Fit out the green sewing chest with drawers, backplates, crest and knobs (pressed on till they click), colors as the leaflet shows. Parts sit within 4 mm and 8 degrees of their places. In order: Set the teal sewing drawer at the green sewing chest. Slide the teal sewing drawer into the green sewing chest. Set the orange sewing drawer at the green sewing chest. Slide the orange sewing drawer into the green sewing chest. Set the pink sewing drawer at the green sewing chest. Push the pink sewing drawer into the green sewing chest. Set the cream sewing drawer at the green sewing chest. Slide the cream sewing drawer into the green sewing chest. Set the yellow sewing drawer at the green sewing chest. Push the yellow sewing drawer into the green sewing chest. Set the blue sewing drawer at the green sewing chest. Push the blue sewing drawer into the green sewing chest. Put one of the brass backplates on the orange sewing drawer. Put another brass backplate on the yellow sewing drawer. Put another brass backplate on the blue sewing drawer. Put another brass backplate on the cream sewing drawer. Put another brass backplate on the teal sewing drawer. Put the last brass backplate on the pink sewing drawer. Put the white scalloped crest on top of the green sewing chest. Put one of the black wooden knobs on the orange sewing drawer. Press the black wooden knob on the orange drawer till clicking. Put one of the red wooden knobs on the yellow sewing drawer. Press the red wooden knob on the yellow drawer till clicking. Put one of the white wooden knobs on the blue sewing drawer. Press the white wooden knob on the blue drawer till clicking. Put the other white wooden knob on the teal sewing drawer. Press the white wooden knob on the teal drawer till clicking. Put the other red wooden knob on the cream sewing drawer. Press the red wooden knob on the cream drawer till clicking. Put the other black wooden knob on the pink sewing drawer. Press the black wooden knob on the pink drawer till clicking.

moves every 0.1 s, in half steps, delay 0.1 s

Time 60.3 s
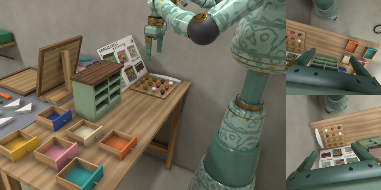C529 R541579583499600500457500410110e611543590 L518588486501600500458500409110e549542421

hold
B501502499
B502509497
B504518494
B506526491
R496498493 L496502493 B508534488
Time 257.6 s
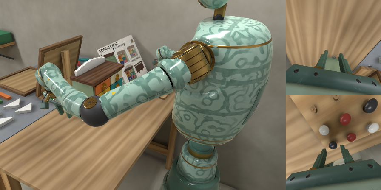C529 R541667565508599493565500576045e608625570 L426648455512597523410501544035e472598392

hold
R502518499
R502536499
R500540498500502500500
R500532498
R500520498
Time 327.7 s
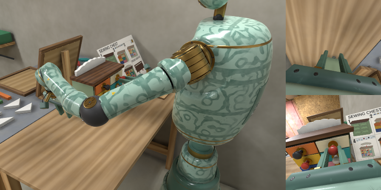C529 R479636528411508544544500590027e593644531 L426648454512597523410501544035e472598392

R495498503
R493498504
R493498504
hold
hold
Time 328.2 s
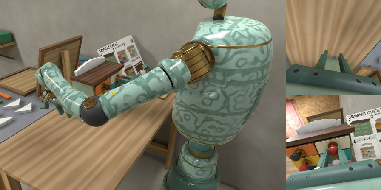C529 R477636528411509544544500590027e592643531 L426648454512597523410501544035e472598392

hold
R497500503
R493500504
R495500505
R498500501500500500510
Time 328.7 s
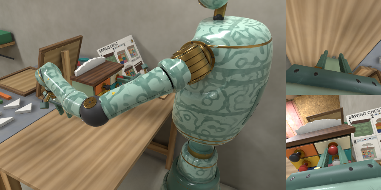C529 R476636529411508544544500590027e591643532 L426648454512597523410501544035e472598392

R500500502500500500508
hold
hold
R502498499
R512498493498500500500
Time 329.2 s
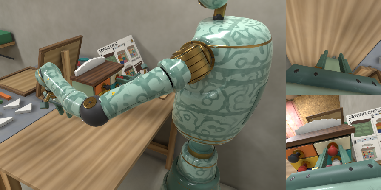C529 R476636529411508544544500590035e591643532 L426648454512597523410501544035e472598392

R523498489497500497500
R526498488
R523498489
R514498493
hold
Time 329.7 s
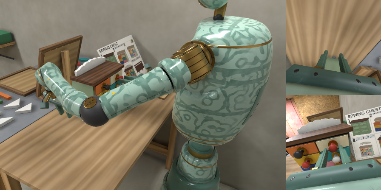C529 R481635527411510544544500590035e596644530 L426648454512597523410501544035e472598392

hold
R502500500500500500480
hold
hold
hold
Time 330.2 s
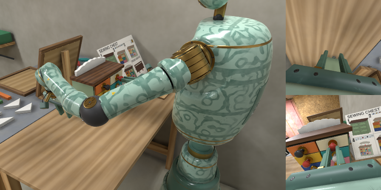C529 R481635527411510544544500590015e596644530 L426648454512597523410501544035e472598392

hold
R496500501
R491500504
R488498505
R484500508
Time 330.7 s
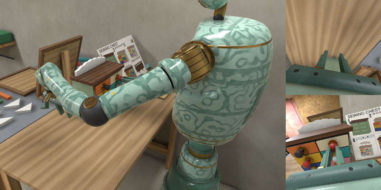C529 R481635527411510544544500590015e595644530 L427648454512597523410500544035e472598392

R481502510
R481502512
hold
hold
R485502509
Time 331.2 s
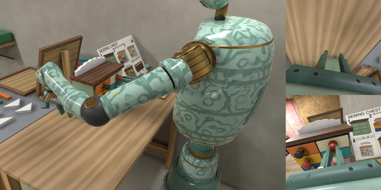C529 R480635527411510544544500590015e594644531 L427648454512597523410500544035e472598392

R490502506500500500520
hold
hold
R500498500
hold
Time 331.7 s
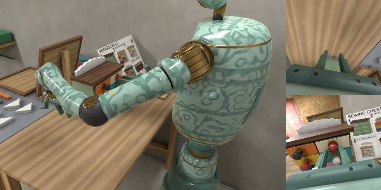C529 R478636528411510544544500590035e593644531 L426649455512597523410501544035e472598392

R497498503
R488500507
R484500506
R488500505
hold
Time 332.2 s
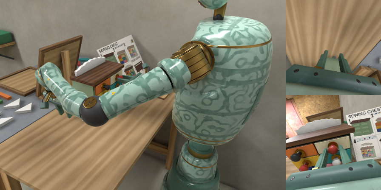C529 R476635529411510544544500590035e591643531 L426648455512597523410501544035e472598392

hold
R500500500500500500465
hold
hold
hold
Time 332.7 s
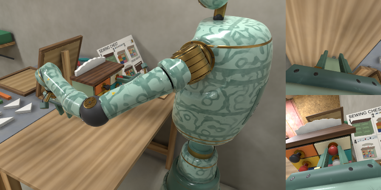C529 R476635529411510544544500590027e591643531 L426648454512597523410501544035e472598392

R502498500
R504498499
R509498496
R512498495
R509498496
hold
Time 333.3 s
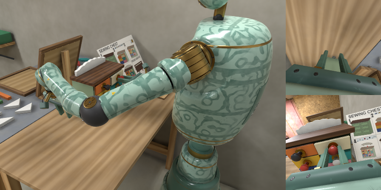C529 R478635528411510544544500590027e593644531 L426648454512597523410501544035e472598392

R502500500
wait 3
R495498503
R490498506
R488498507
R490498506
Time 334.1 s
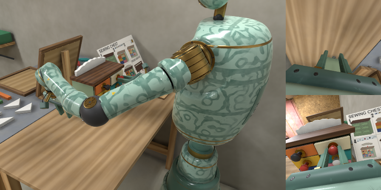C529 R476635529410510543544500590027e591643532 L426648454512597523410501544035e472598392

R495500505
R495500503500500500517
hold
R498500501
hold
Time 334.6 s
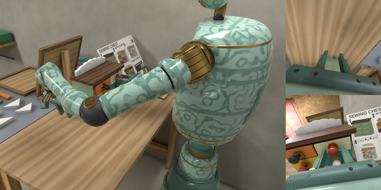C529 R475636530411510544544500590044e590643532 L426649455512597523410501544035e472598392

hold
hold
hold
R523500489
R546500482499500498500
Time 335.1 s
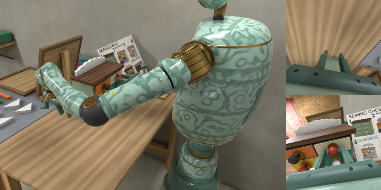C529 R475635529411510544544500590044e592643531 L426649455512597523410501544035e472598392

R554506489492502490500
R552512505484504480500
R553518527480504472500
R553522546479502468500
R554524559479502468500
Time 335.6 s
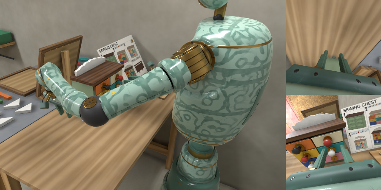C529 R489638531414529543546504589044e603644530 L426648454512597523410501544035e472598392

R557526570479504468500
R556528574481504469500
R557530578480504466500
R557530580480504466500
R556530582480504466500
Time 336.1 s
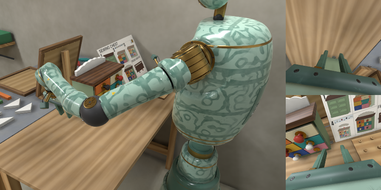C529 R504646549428560536549506587044e610642539 L426648454512597523410501544035e472598392

R556530582480506466500
R556530582481506467500
R555528577481504469500e501484539
R553528577479504468500e496482540
R554528575480506466500e491480545
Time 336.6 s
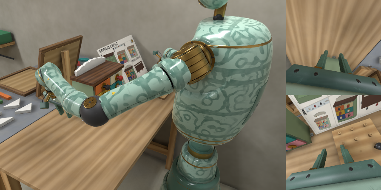C529 R519654570451583525554507584044e611638550 L426648454512597523410501544035e472598392

R552526573481506467500e488478549
R549526568481506467500e486476548
R548526565481506467500e484472548
R549524561480506466500e482470547
R546522557481506469500e479470544
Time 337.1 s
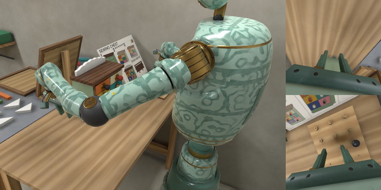C529 R532661589479597510560504580044e608631562 L426648454512597523410500544035e472598392

R543520552481508469500e477470542
R540520547483508469500
R532516537486506474500
R523510524490504481500
R512504511
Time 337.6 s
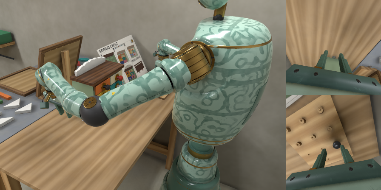C529 R542667601505600495565501576044e602624571 L426648455512597523410501544035e472599392

R503500503499500498500
hold
hold
hold
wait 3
R502516499
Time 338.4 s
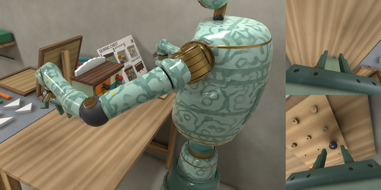C529 R543667602508599493566500575044e602623572 L426648454512597523410501544035e472598392

R502534499502502500500
R502538499
R500530500
R500518500
hold
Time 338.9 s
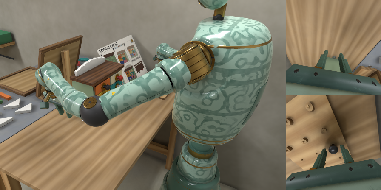C529 R543675602508600494566500575044e601626569 L426648455512597523410501544035e472599392

hold
hold
R500500500500500502460
R500500500500500502460
R502498500500500500460
hold
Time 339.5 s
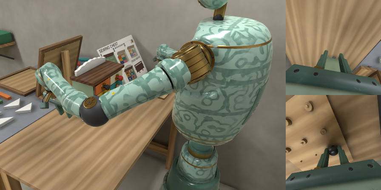C529 R543675602507600494566500575027e602626568 L426648455512597523410501544035e472598392

hold
hold
R500486500
R500474498e501498502
R495470495506500508500
R488474489510498517500
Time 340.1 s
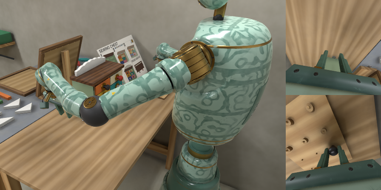C529 R543671601506600494566500575027e603626569 L426648455512597523410501544035e472599392

R481480479517496525500
R472484464519494530500
R462488452521494530500
R455490440521494532500e524534444
R449494430521496532500e520534437
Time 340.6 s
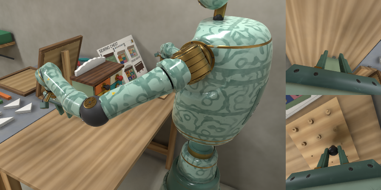C529 R535667593482598511563502578027e611633559 L426648454512597523410501544035e472598392

R447494423523496532500e517532438
R444496418523494532500e515528440
R441498415521494532500e510524441
R438498410523494532500e506520442
R436500408523494532500e504518443
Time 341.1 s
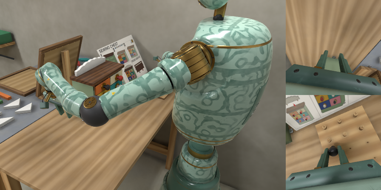C529 R520666572455585528558504581027e614640543 L426648455512597523410501544035e472598392

R436500410523494532500
R436500410521494532500
R436500410521494532500
R437500412523494532500
R438500417523494532500
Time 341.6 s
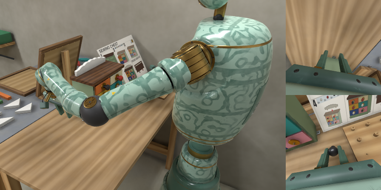C529 R503665548432561541553503585027e611644530 L426648455512597523410501544035e472598392

R439500423521494532500
R441500432521494532500
R445500439520492534500
R450498453519492533500
R457498467519492531500
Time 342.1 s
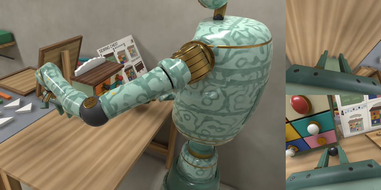C529 R487665530416530546548501588027e603645521 L426648454512597523410501544035e472598392

R467498482515494524500
R477498492510494519500
hold
R498500501
R500500500502500500500
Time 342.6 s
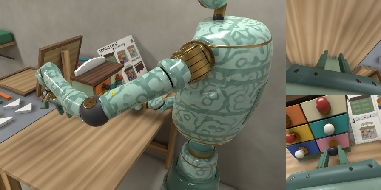C529 R481664526411511544544500590027e598645522 L426648455512597523410501544035e472598392

hold
hold
hold
hold
R497500503
R494500507500502502500
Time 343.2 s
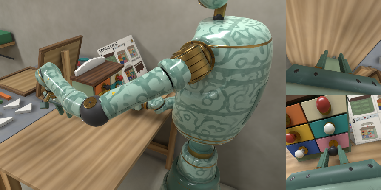C529 R480664526411510544544500590027e598645522 L426648454512597523410501544035e472598392

R490500508
R490500506
R493500504
R495500503
R495500503
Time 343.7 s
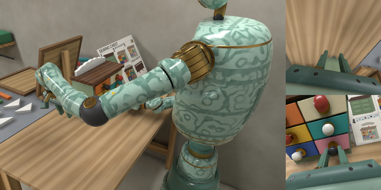C529 R478665528411509545545500589027e595645522 L426648454512597523410501544035e472598392

R495500503
R493498504
R493498504
hold
hold
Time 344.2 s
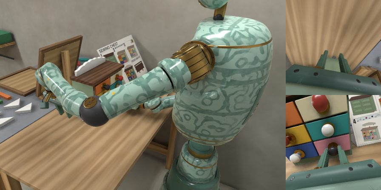C529 R476665529411510545545500589027e594645522 L426648455512597523410501544035e472598392

hold
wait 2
R495500503
R493500504
R493500502
R498500500500500500510
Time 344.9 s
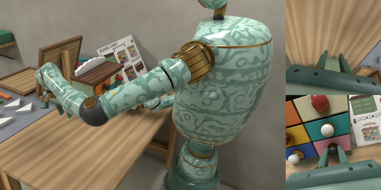C529 R475665529411509545545500589027e593645523 L426648454512597523410501544035e472598392

R500498500500500500508
hold
hold
R502500499
R514500493
R526498488498498500500
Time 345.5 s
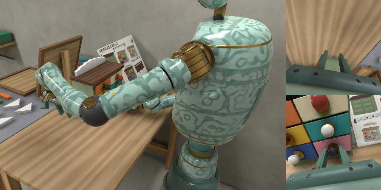C529 R475665529411509545545500589035e594645522 L426648454512597523410501544035e472598392

R530498487
R525498490500500500500
R514500493
hold
hold
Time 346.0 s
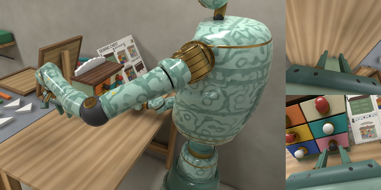C529 R481665526411510544544501590035e598645522 L426648454512597523410501544035e472598392

hold
R502498500500500500480
hold
hold
R500500500
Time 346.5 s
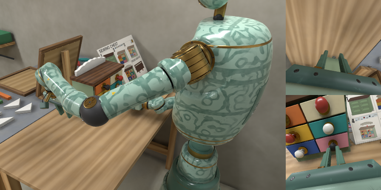C529 R481664526411510544544501590015e598645522 L426648454512597523410501544035e472598392

R498500501
R493500502
R488500505
R486500507
R484500508
R481500510
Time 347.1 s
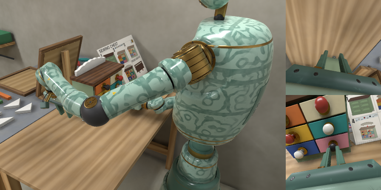C529 R480664527411510544544501590015e597645522 L427648454512597523410500544035e472598392

R481502510
hold
R484502508
R488502505
R491502504500500500520
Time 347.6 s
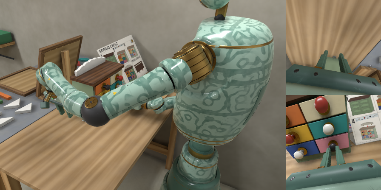C529 R480664527411510544544500590015e597645522 L427648454512597523410500544035e472598392

hold
R493500504
hold
R500498500
R491500504
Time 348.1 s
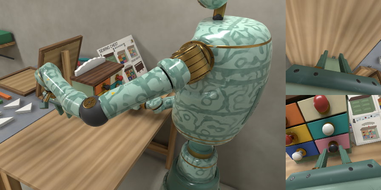C529 R479665527411510544544500590035e596645522 L426648454512597523410501544035e472598392

R486500507
R488500507
R493498504
hold
hold
